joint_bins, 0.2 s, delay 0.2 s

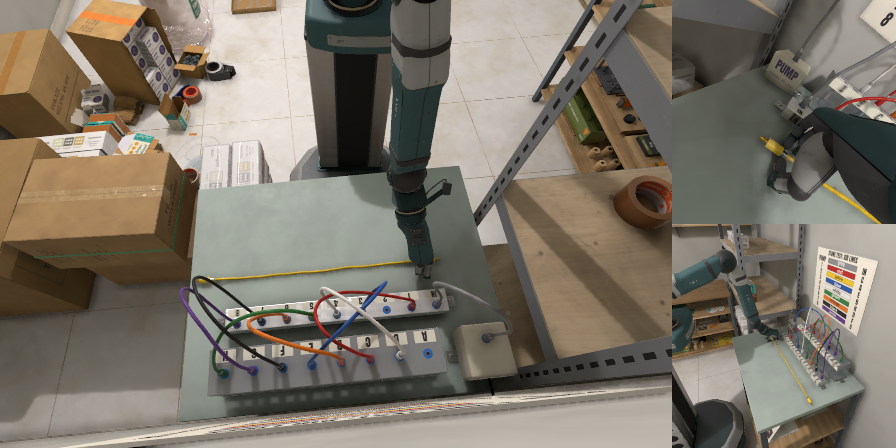R joints -15 62 108 -30 13, 580 164 -4, 3 15 -99, 100 8 4, 8, tips 18 30 106, 18 64 108, 6 43 74. Torso joints 707. Base. Camera 884 -10 827, -44 -3 -90, -1 100 -3

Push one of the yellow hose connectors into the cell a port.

128 128 128 128 128 4 128 130 128 128 126 128 128 128 128 128 128 128 128
